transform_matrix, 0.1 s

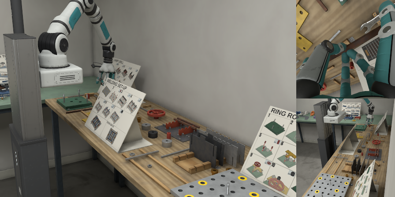R 484 350 149, -10 1 -99, 99 -5 -10, 6, tips 0 -12 146, 92 -30 144, 6 9 145, -6 8 145, -89 -29 145. Base. Camera -372 -1609 654, 50 83 -27, 86 -51 1
matrix: 0.051 0.994 -0.099 0.484 0.999 -0.050 0.011 0.350 0.006 -0.100 -0.995 0.149; gripper: 0.006; thumb: 0.000 -0.012 0.146; index: 0.092 -0.030 0.144; middle: 0.006 0.009 0.145; ring: -0.006 0.008 0.145; little: -0.089 -0.029 0.145
base: 0.000 0.000 0.000

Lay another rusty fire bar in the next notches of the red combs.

matrix: 0.037 0.996 -0.085 0.502 0.999 -0.037 0.004 0.302 0.001 -0.085 -0.996 0.150; gripper: 0.000; thumb: 0.000 0.010 0.132; index: 0.091 -0.030 0.145; middle: -0.003 -0.005 0.134; ring: 0.003 -0.007 0.134; little: -0.090 -0.029 0.145
